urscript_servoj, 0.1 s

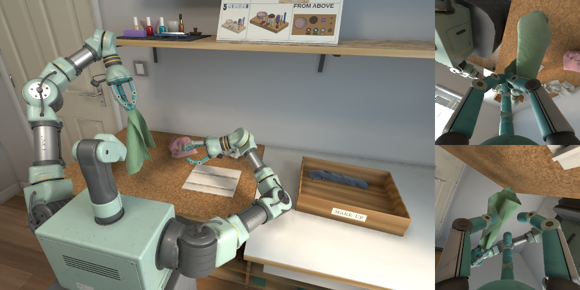R joints 74 33 -47 91 -76 85 20, 491 -22 153, -19 93 -30, -98 -20 0, 40, tips 0 -28 147, 24 14 147, -24 14 147. L joints 150 23 -127 55 -80 152 21, 416 173 364, -19 -36 -91, 61 68 -40, 0, tips 0 5 148, 5 -7 147, -7 -8 149. Torso joints 128. Base. Camera -332 -365 666, 85 22 -47, 25 -97 1
servoj([1.2845, 0.5834, -0.8229, 1.5915, -1.3349, 1.4871, 0.3430]) # right
rq_move(182) # right
set_thumb([0.000, -0.028, 0.147]) # right
set_index([0.024, 0.014, 0.147]) # right
set_middle([-0.024, 0.014, 0.147]) # right
servoj([2.6179, 0.4094, -2.2147, 0.9655, -1.3904, 2.6614, 0.3738]) # left
rq_move(255) # left
set_thumb([0.000, 0.005, 0.148]) # left
set_index([0.005, -0.007, 0.147]) # left
set_middle([-0.007, -0.008, 0.149]) # left
set_torso([0.128])
set_base([0.000, 0.000, 0.0000])

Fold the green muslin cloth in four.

servoj([1.2184, 0.6268, -0.7718, 1.8195, -1.3925, 1.2523, 0.6359]) # right
set_thumb([0.000, -0.029, 0.147]) # right
set_index([0.025, 0.014, 0.147]) # right
set_middle([-0.025, 0.014, 0.147]) # right
rq_move(247) # left
set_thumb([0.000, -0.010, 0.140]) # left
set_index([-0.008, 0.004, 0.137]) # left
set_middle([0.011, 0.006, 0.137]) # left
set_base([0.000, 0.000, -0.0001])
